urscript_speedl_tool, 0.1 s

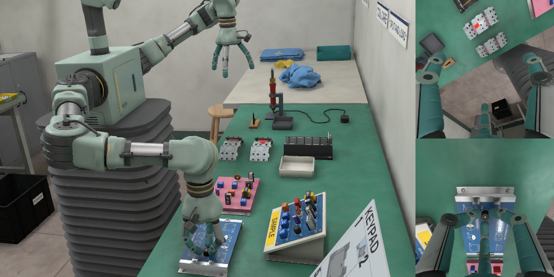R -52 596 810, 0 100 0, -71 0 70, 19, tips 0 -17 147, 15 9 146, -16 9 146. L 56 327 1494, 0 100 0, -26 0 -97, 142, tips 0 82 147, 71 -41 147, -71 -41 147. Base. Camera 637, -3 37 93, 100 8 0

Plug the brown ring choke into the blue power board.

speedl(in_tool([-0.082, 0.051, -0.075, 0.00, 0.00, -0.35]), a=5) # right
rq_move(219) # right
set_thumb([0.000, 0.000, 0.000]) # right
set_index([0.000, 0.000, 0.000]) # right
set_middle([0.000, 0.000, 0.000]) # right
speedl(in_tool([0.000, 0.000, 0.000, 0.00, 0.00, 0.00]), a=5) # left
rq_move(0) # left
set_thumb([0.000, 0.000, 0.000]) # left
set_index([0.000, 0.000, 0.000]) # left
set_middle([0.000, 0.000, 0.000]) # left
set_base([0.000, 0.000, 0.00])
